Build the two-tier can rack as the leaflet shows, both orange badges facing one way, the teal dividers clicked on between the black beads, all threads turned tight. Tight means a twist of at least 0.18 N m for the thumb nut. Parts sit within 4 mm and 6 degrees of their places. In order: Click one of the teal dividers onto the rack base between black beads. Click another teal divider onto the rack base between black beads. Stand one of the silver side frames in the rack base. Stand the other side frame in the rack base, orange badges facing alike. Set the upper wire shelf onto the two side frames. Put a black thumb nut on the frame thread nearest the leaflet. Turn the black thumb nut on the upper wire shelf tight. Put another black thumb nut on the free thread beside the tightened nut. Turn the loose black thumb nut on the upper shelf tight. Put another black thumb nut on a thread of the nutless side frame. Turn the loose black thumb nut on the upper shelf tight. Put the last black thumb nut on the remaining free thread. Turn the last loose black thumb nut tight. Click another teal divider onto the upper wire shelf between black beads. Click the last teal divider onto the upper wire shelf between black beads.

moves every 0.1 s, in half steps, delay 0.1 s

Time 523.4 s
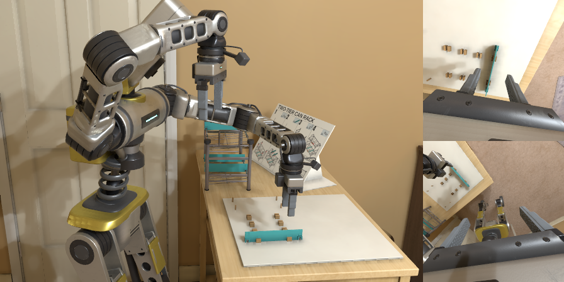C518 R499566519500600500470500405110e450525468 L559655561500600500511500401055e530597626

L452586498500498500500
L472576497
L487560497
L496542499
L500522502
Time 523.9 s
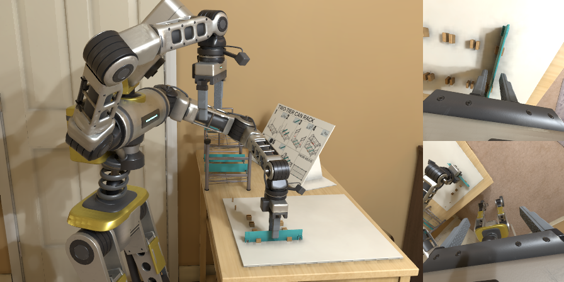C518 R499566519500600500470500405110e450525468 L550675560500600500513500401027e527607627

hold
L500500500
hold
Le504492499
Le508480498
Le513468495
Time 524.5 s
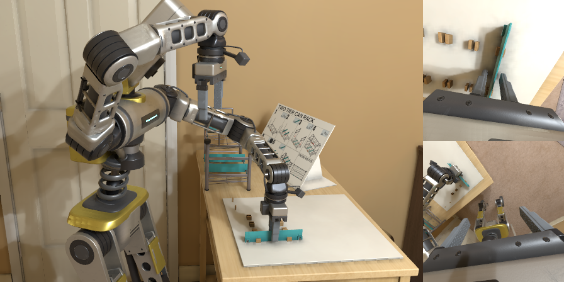C518 R499566519500600500470500405110e450525468 L550677560500600500512500401027e526608627

Le515458494
Le514460490
Le512462489
hold
hold
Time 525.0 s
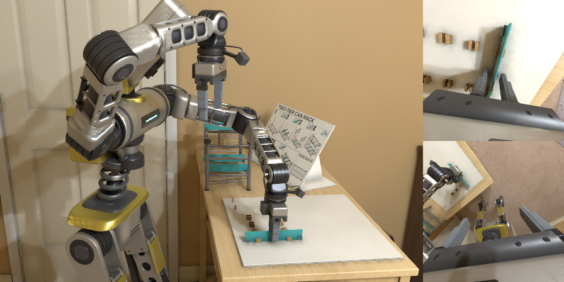C518 R499566519500600500470500405110e450525468 L550677560500600500512500401027e530598625

hold
L500500500500500500473
hold
hold
hold
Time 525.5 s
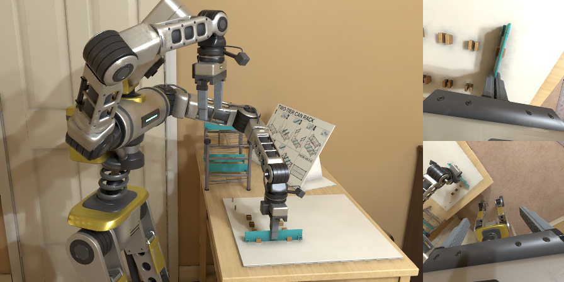C518 R499566519500600500470500405110e450525468 L550677560500600500512500401002e530597625

hold
L500486502
L501464504e504474509
L508436523
L515416550
L519412576500502500500
